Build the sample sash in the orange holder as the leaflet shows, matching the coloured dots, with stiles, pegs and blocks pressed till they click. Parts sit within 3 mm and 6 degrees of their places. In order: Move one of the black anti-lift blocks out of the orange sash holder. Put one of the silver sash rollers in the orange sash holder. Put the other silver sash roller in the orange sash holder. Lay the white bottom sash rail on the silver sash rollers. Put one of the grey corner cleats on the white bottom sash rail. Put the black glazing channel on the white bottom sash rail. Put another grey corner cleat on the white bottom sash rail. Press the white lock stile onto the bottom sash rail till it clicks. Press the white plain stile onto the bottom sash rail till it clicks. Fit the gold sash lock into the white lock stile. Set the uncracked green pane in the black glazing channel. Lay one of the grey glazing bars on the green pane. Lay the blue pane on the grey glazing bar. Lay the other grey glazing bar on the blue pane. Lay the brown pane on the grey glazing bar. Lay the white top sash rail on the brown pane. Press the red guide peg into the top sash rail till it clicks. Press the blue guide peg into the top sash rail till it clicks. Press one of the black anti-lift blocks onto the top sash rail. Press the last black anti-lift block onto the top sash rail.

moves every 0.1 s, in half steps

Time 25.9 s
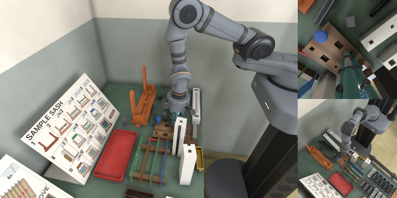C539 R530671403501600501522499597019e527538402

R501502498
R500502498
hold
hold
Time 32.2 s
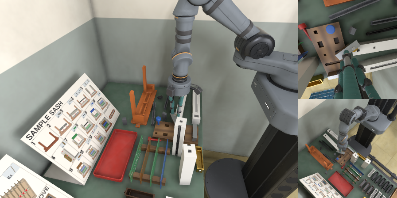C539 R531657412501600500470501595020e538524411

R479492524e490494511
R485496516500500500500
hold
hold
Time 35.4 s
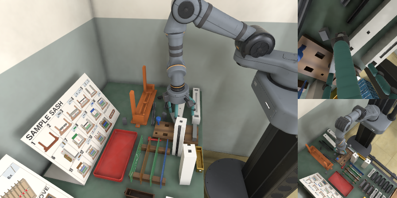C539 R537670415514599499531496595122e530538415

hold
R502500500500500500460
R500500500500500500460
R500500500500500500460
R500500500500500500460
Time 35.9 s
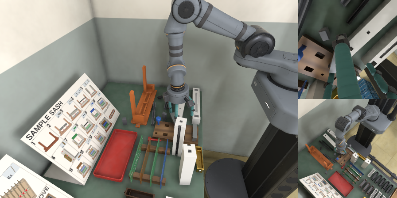C539 R537670415514599499531496595110e530538415

R500500500500500500460
R500500500500500500490
R500500500500500500490
R500500500500500500490
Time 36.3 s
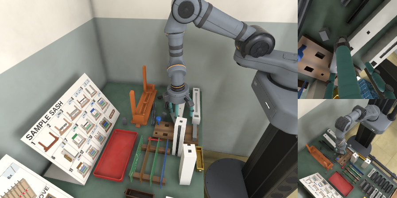C539 R537670415514599499531496595105e530538415

hold
hold
R502474500
R505452503500504500500
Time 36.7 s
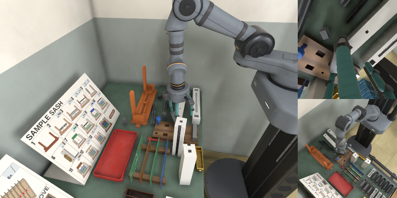C539 R537667415514599499532497595105e531536415

R511462512500516500500
R516486521500526500500
R517500527502530500500
R518504529504530499500
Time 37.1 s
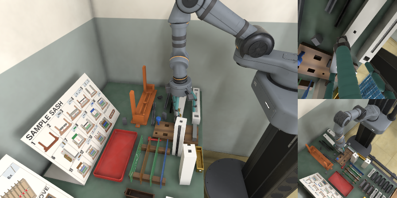C539 R541664419514599497549495587105e534531419

R521504526504530501500
R519502526502530501500
R517502527502530501500
R514506523502528500500
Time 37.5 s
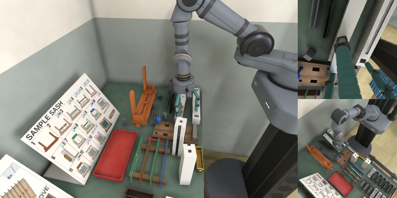C539 R545665425513599497568494573105e536532426

R512518514502518500500
R506530507500508502500
R502522501
hold
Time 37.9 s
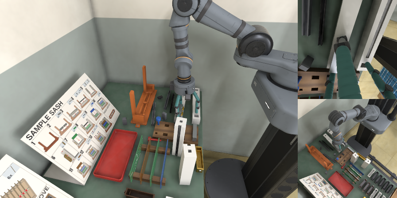C539 R546669426512599496572494569105e534537430

hold
hold
R500506500
R498510500
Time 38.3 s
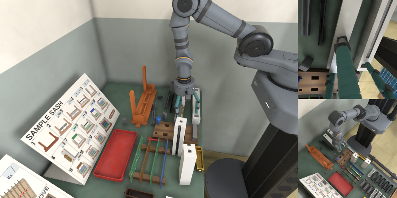C539 R546670426512599496572494569105e533537430

R500508500
R500502500500502500517
hold
R498500500500500500500
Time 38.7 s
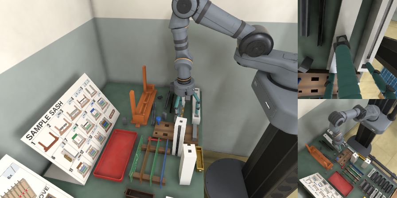C539 R546671426512599496572494569112e533538430

hold
R500500500
hold
hold
hold
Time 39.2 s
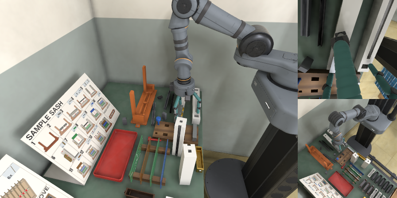C539 R546671426512599496572494569122e533538430

R500472500500502500500
R496446501500506500500
R486452503501516498500
R479472505502528493500e533480492
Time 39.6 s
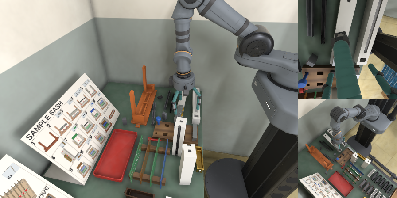C539 R544662427513599496578492562122e537530429

R473482509502534491500e520492497
R471482509502536493500e506492500
R468484506504536493500e502496500
R471484507504536493500
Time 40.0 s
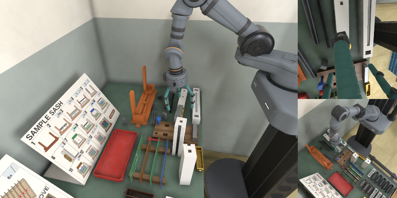C539 R537659429518598495591485539122e540529428

R474486511504536493500
R471488509506536492500
R475500506506536492500
R481512505506536492500
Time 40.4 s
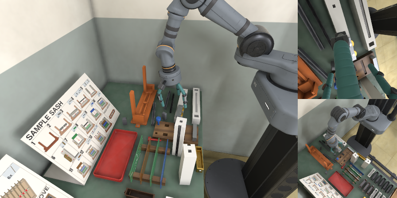C539 R532657431522597494597479512122e539530429

R485522506507536494500
R484528504507534494500
R486532503506534492500
R486530503507532494500
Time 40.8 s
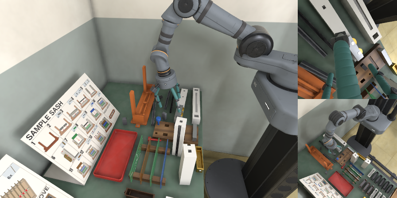C539 R529664431526596492595473485122e534537430

R491524504507526496500
R495518503505520497500
R496510501
hold
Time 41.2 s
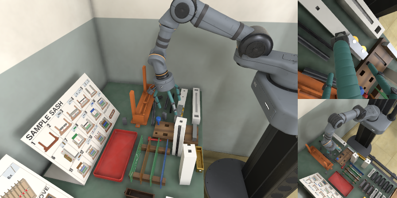C539 R528667432527596492592471473122e531542430

R500500500500500500500
hold
hold
R504516499
R508530498502498500500
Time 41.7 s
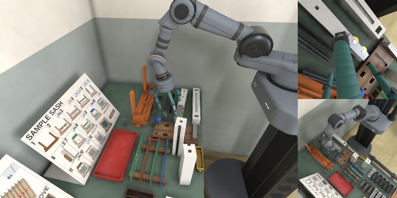C539 R529669432528596492592471473122e531543430

R508534498
R505528497
R503516497
R502506500
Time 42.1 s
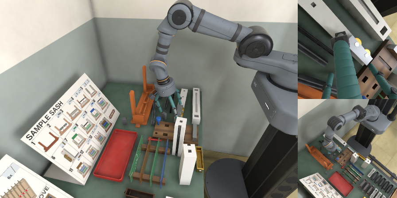C539 R530674431528596493592471473122e529547430

hold
R500500500500500500479
hold
hold
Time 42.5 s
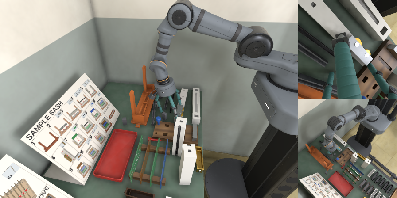C539 R530674431528596493592471473114e529547430

hold
hold
hold
hold
hold
R500500500500500500506
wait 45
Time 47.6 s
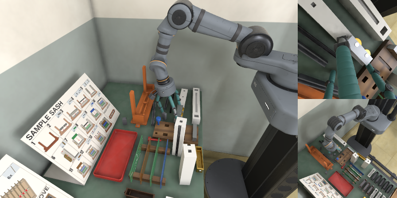C539 R530674431528596493592471473106e529547430

Re491500496
R500500502
Re493500496
hold
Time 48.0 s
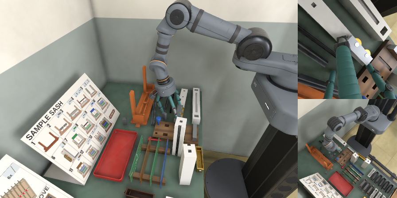C539 R530674431528596492592471473106e528547430

Re494502491
R500486500
R500458498
R499440502499500502500
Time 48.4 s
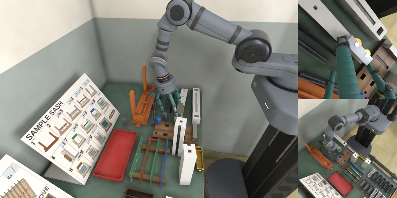C539 R529668431527596493592472473106e528543428

R492446508496500509500
R483464513493502520500
R474484519489502530500
R472494521488502534500
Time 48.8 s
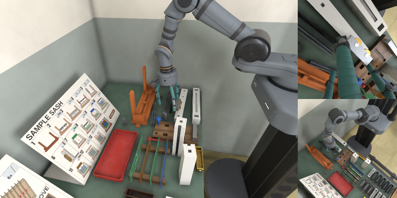C539 R525662434510599487596487474106e535534432

R471498524488502534500
R471496526490502533500
R470496528492502535500e536504534
R470494528495502536500e540508521
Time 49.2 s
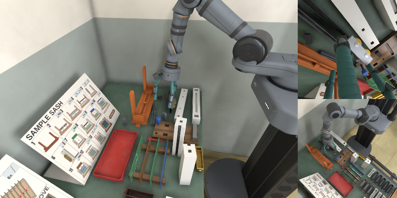C539 R519661439485597480596509472106e542533441

R470494526499502537500
R468492529501502537500
R469492531502502539500
R467490533504502538500
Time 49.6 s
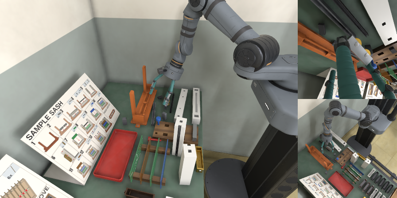C539 R512660445458589481589536471106e551537443

R467490533505504538500
R469490531509504537500
R469492533513506536500
R469490531515506533500
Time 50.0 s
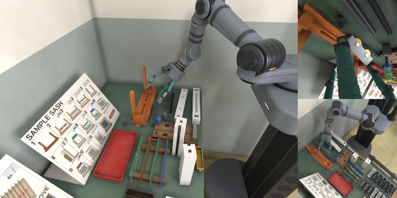C539 R505658452435575489575560472106e559544445

R469490531517506533500
R470494530519508532500
R472498530519508532500
R472500528520508532500
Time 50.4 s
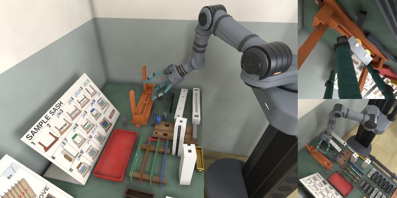C539 R499657459419558502556580479106e563555443

R472502528522510530500
R474504527521510528500
R475504525521510528500
R479506522519510526500
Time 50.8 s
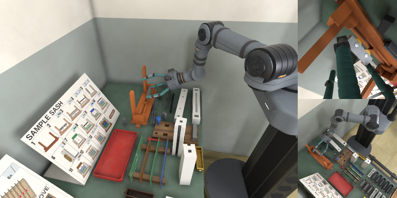C539 R493658465409538516537592490106e565570441

R485514514513506519500
R492520508507504511500
R496516501503502505500
R498506499
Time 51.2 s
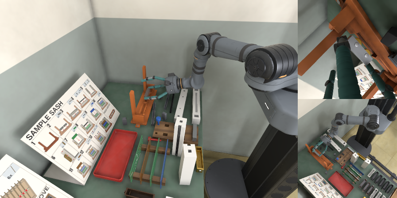C539 R492662466407530521530595494106e565581440

hold
hold
R500498500
R500500500
R500506498
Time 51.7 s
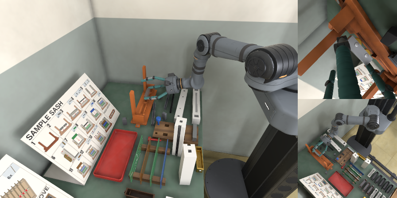C539 R492662466407530520530595494106e564581440

R497510497498500500500
R497512497
R500512498
R500512500
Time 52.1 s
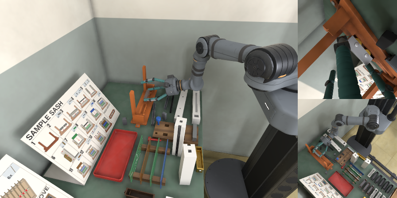C539 R491665466407530520529595493106e564584439

R500510502
hold
hold
R500502500500500498513
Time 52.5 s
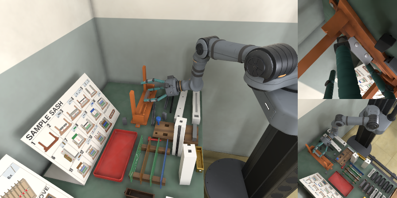C539 R491665466407530520530595493106e564585440

hold
R500500500500500500500
hold
hold
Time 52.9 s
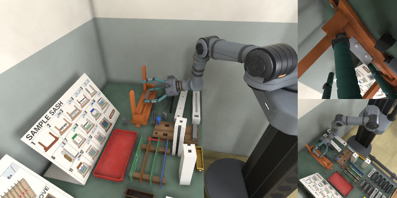C539 R491665466407531520530595493119e564585440

R500496498
R500492498
hold
hold
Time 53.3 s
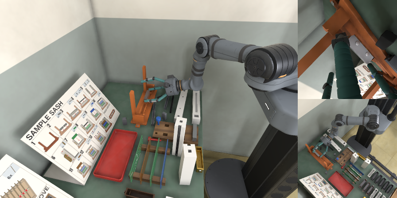C539 R491664465407531520530595493119e564584439

R504498501
R528488495
R553478489
R562474482501496498500
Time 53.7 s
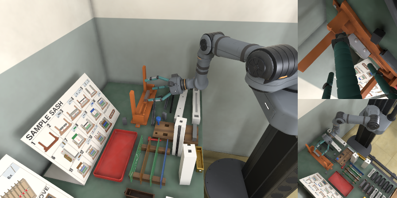C539 R498661464407531520530595493119e568581440

R558478477503490495500
R543486473508480490500
R528492470511472485460
R521496468512468481460
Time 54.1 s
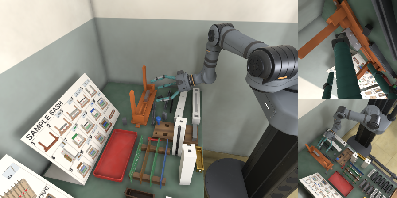C539 R507658458408538509539592504116e576572442

R520496466512466481460
R520496466512466483460
R520498466513466484460
R520498464513464486460
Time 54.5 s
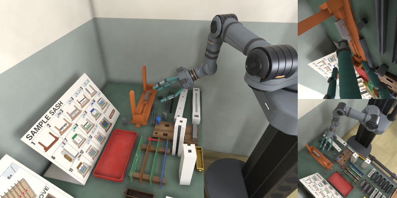C539 R511657451414549491546586523083e577564444

R520498464514464488462
R520498464514464490500
R520498464514466490500
R520496464516466490500
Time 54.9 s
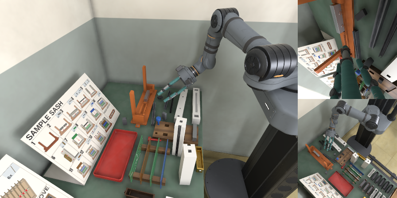C539 R516657443422557475544578544049e577558444

R520496464518466491500
R520498464519466493500
R520498466519466493500
R519498468519468493500
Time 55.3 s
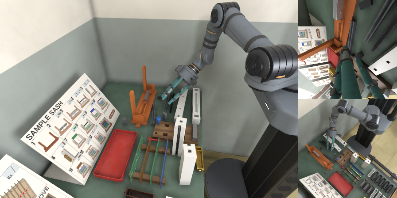C539 R521656436433566466534568565049e575552441

R519498468521468493500
R519498470523468492500
R520498472523470492500
R519498470523470492500
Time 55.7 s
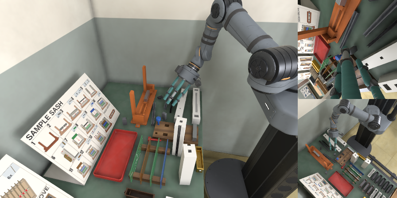C539 R525656430444575464520554582049e572546436

R517498471523470492500
R518500473522470490500
R516502475524470490500
R516504475524472490500
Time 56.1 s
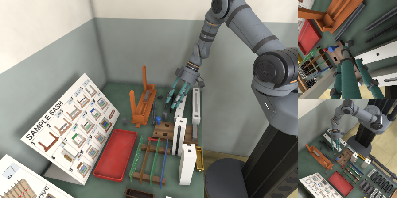C539 R529656424457584467503538593049e569540427

R516504475524472488500
R516504475524472488500
R516506475522472488500
R516506475522472488500
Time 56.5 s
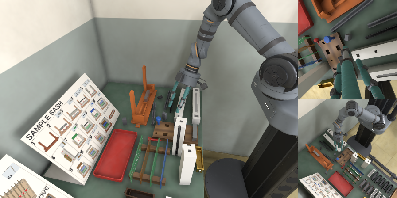C539 R533657419471592475486522596049e566535418

R517504477523470486500
R517504477523470484500
R515506478520472482500
R517506477518472483500
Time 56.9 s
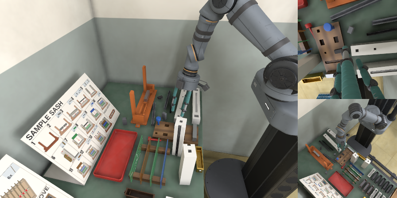C539 R536658414486598485466509594049e561531408

R517504479520472482500
R517504479520470482500
R517506477519470485500
R516506475512468491500
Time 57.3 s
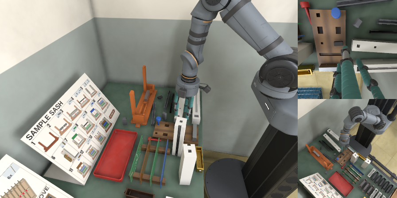C539 R540658410498600498446501584049e552527402

R518504473507464494500
R521504470503462495500
R521506470501462498500
R519506470500462500500
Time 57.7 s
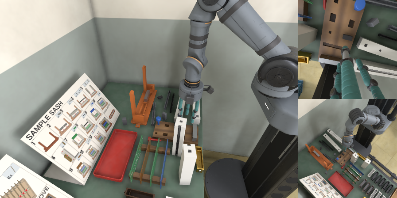C539 R544659404500600500425500566049e549526399

R519504468500462500500
R519504468500460500500
R519506470500460498500
R517504471500462498500
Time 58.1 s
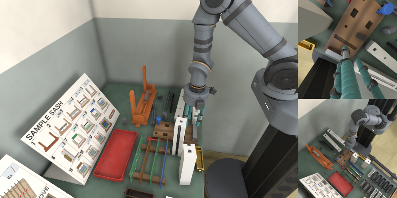C539 R548660397501600500409501541049e550527395

R517502471500464500500
R514502476500470500500
R510504483500478500500
R504502491
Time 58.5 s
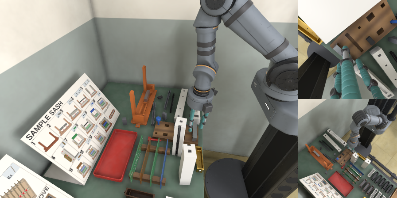C539 R550661392500600500402500521049e549527393

hold
R502500500
hold
R500504500
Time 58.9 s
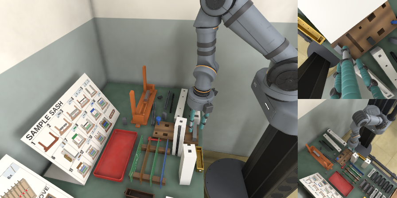C539 R551661392500600500402500522049e549527392

R502522500500498498500e496520507
R504540499e492540510
R502546500e490548511
R500540500e490540509
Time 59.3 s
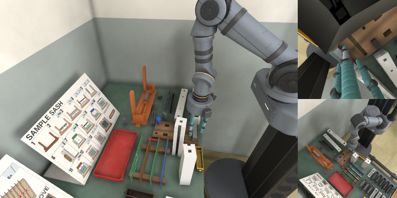C539 R551669392501600499402501521049e547534394

R500524500
hold
hold
R500498500498500500460
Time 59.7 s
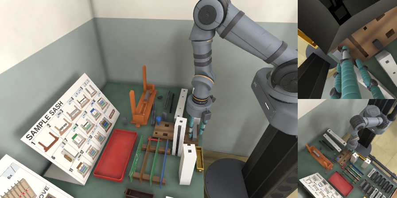C539 R551671392501600499402501521049e546538394

R500500500498500500460
R500500500500500500460
R500500500500500500460
R500500500500500500463
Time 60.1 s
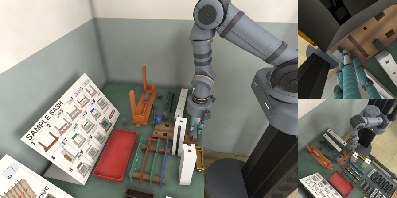C539 R551671392501600499402501521029e547538395

hold
R500500500
hold
hold
